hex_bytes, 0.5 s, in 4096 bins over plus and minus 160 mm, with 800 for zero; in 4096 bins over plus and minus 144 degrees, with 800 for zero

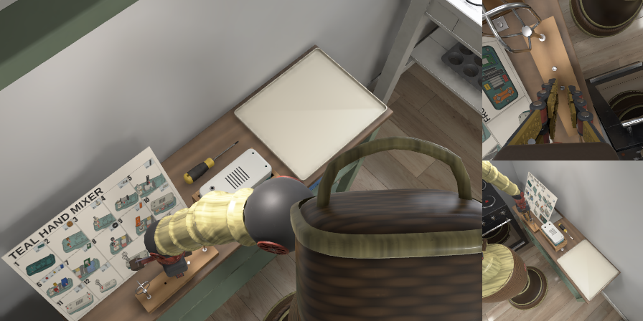R -173 1356 308, -1 100 0, 40 1 -92, 15. Base. Camera 1439, -1 91 41, 100 1 0

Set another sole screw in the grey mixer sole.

8067FE89F800800800E2E800800800
